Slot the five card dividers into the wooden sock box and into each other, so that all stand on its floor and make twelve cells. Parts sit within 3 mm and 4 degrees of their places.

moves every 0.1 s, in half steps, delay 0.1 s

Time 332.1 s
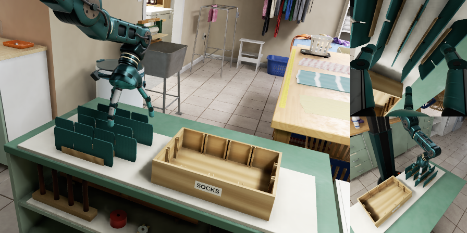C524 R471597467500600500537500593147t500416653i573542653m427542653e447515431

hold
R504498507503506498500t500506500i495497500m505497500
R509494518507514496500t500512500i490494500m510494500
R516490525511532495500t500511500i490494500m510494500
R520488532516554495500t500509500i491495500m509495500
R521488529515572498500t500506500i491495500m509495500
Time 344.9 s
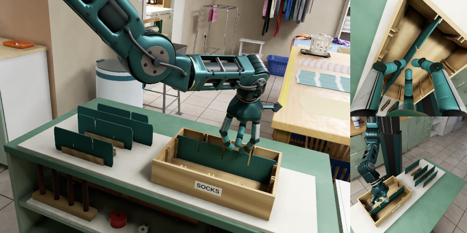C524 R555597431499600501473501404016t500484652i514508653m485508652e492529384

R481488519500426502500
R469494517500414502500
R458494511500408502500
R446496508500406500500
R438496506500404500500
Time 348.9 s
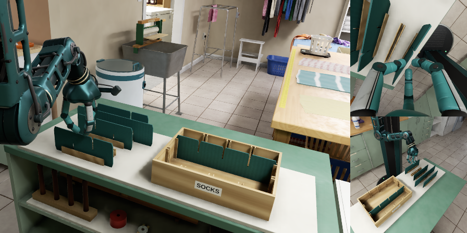C524 R445599439498600501462501408016t500484652i514508653m485508652e439552356

R500502500500500500500
hold
hold
R500520500498500498500t500502500i497499499m501499500
R500540500498500496500t500505500i495497499m504498500
R500540500i495497500
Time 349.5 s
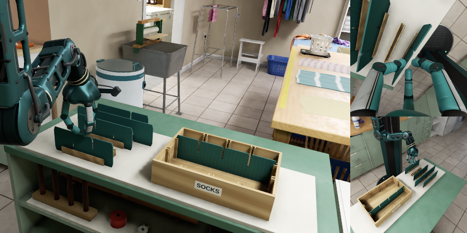C524 R445602439499600500462500407014t500485652i513508652m486508652e439552356

R500526500t500505500i496498500m504498500
R500512500t500505500i496498500m504498500
Rt500499500i501500500m504498500
Rm505497500
Rt500499499m505497499
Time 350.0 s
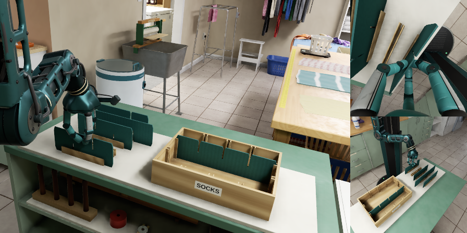C524 R445607439500600500462500408006t500488653i510506653m491505653e439552356

R500496500t500502499i498499499m502499499
R500476500t500514494i484491491m514492490
R502450500t500524486i472484479m526485478
R510416500500504500500t500530480i468481470m533481467
R524398495500510500500i469482472
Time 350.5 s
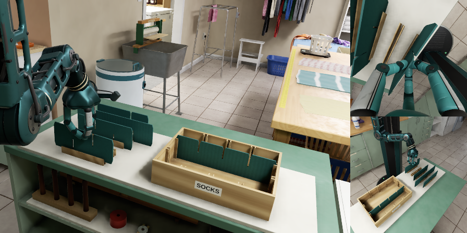C524 R445600438500600500462500408000t500490652i506503651m494503651e439552357

R556406490498522500500i469482471m532481469
R590432485498534500500
R617464482498546500500
R631488478500552500500
R637500475500554500500
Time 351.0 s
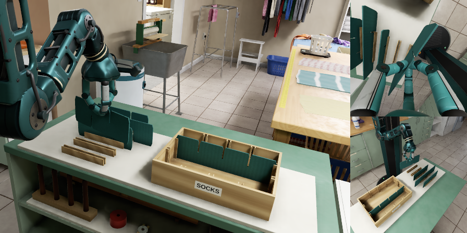C524 R462582436500600500442500419000t500490652i505503650m495503651e440552362

R637500475498554498500
R637500477498554498500
R637500477500554498500
R637500475500554498500
R637500475498554498500
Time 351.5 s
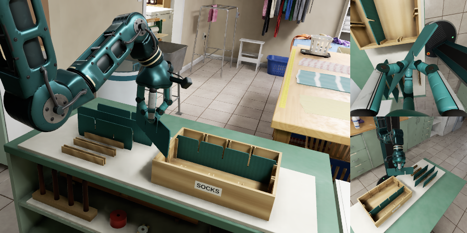C524 R501582429499600501408499460000t500490652i505503650m495503651e451550374

R637502475498554498500
R637502475500554496500
R639500477500554496500
R637500477500554498500
R629500478500552498500
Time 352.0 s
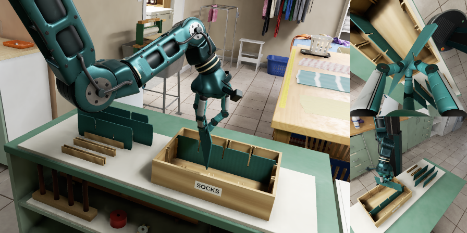C524 R536582423499600500400499507000t500490652i505503650m495503651e473541384

R617502478500546498500
R589500483500534496500
R556500488498522496500
R526500495500512498500
R508498498500504498500
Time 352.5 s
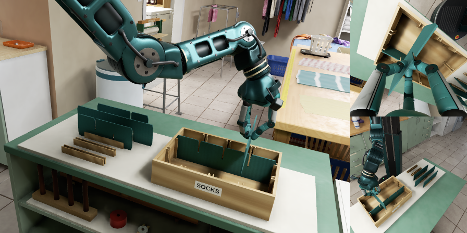C524 R559583418500600500407500537000t500490652i505503650m495503651e488530389

hold
hold
R500516502498500500500
R500532502494498500500
R500534502
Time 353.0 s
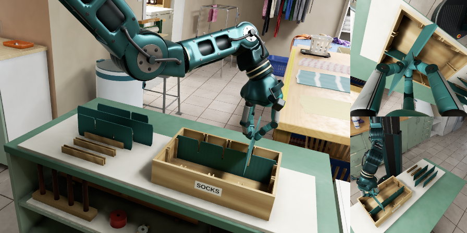C524 R560585418500600499407500538000t500490652i505503650m495503651e488530390

R500530500
R498536500
R500546500
R500552500
R502552500
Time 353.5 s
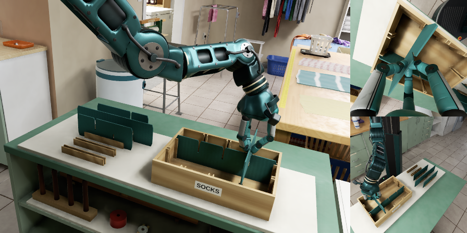C524 R560595418500600497407501537000t500490652i505503650m495503651e489529391

R500546500
R500536500
R500524500
R500514500
R500506500
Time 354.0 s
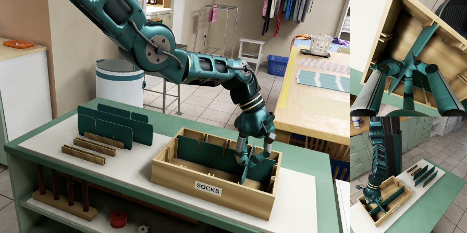C524 R560605418500600497407501537000t500490652i505503650m495503651e491526392

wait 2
R500500500t500522486i476486480m525485479
Rt500508496i491495494m509495494
Rt500499500i501500500m499500500
Rt500499500
R500500500t500499500i501501500m499501500
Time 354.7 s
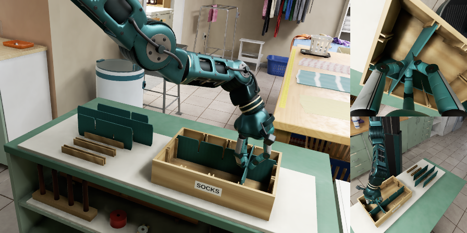C524 R560605418500600497407501537003t500487653i507504651m493504652e491526392

R500500500t500499499i501501499m499501499
Rt500496499i504502500m495503500
Rt500495500i506503501m494503501
R500496500t500497500i506503502
R500482500t500500501m497502501e500484500
R500468500t500501500e500466500
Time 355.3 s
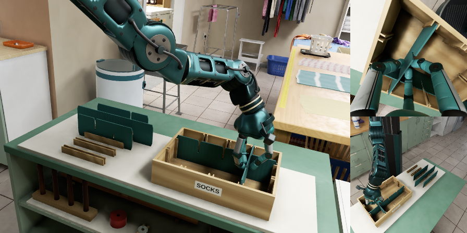C524 R560604418500600497407501537015t500482652i513508652m487508652e491525392

R500460500e502456502
R498468498e500464500
R500480500e500478500
hold
hold
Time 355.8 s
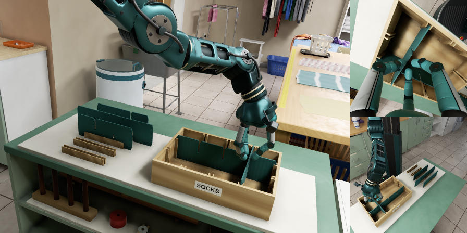C524 R560597418500600497407501537015t500483652i514508652m486508652e491518392

R488498512500494500500
R473496527500486500500
R443496546500472500500
R420498563500462500500
R400500573502454500500
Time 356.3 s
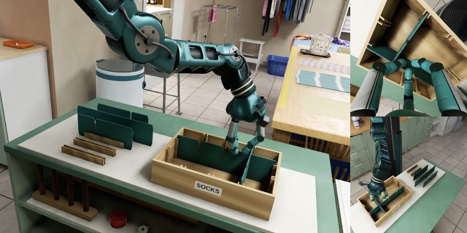C524 R549597427501600497402501520016t500483652i514508652m486508652e481525392

R395500578502450502500
R391502578502448502500
R392502578502450502500
R393502578502450502500
R393502580500450502500
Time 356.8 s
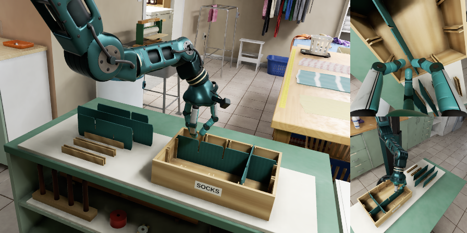C524 R521597448501600499403501474016t500483652i514508652m486508652e464534391

R393504580500448502500
R393502582502448502500
R395502580502450502500
R395504580502450502500
R395504580500450502500
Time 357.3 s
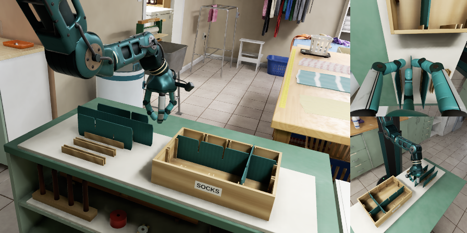C524 R493598469501600500425500434016t500483652i514508652m486508652e455534397

R395504580500450502500
R398504575502452502500
R408506569502456502500
R432504552500466502500
R457502533500478502500
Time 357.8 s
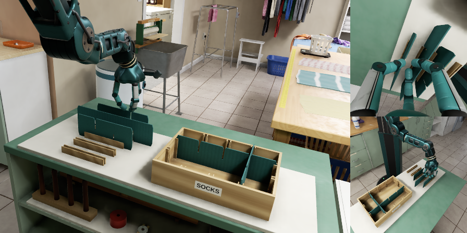C524 R468599487501600499458500409016t500483652i514508652m486508652e449527408

R480500515502490502500
hold
R500500498
hold
R500500500
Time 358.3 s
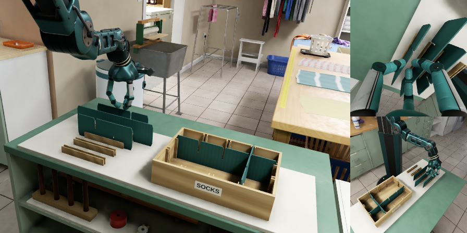C524 R466599489500600500462500407016t500483652i514508652m486508652e448527410

hold
R500510500t500504500i496498500m504498500
R502530500
R502538502t500504500i496498500m504497500
R502532500t500504500i496497500m505497500
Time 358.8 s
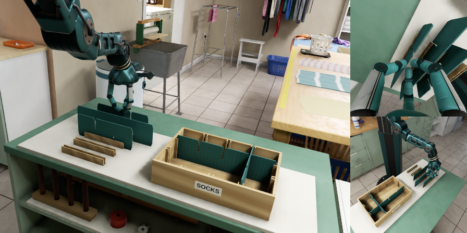C524 R466604489500600500462500408008t500487652i511506652m490506653e449525412

R500518500t500504500i496498500m505497500
Rt500499500i495497500m505497500
Rt500506497i493496496m507496496
Rt500518489i480489485m520488484
Rt500528482i470483472m530482472
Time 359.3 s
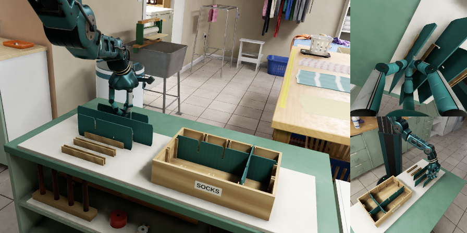C524 R466607489500600500462500408000t500489652i506504652m494504652e449524413

R500488500t500529479i468481468m532481468
R500464500t500528481i469482470
R504432498500502500500m532481469
R510402492500506500500
R529400473500518500500
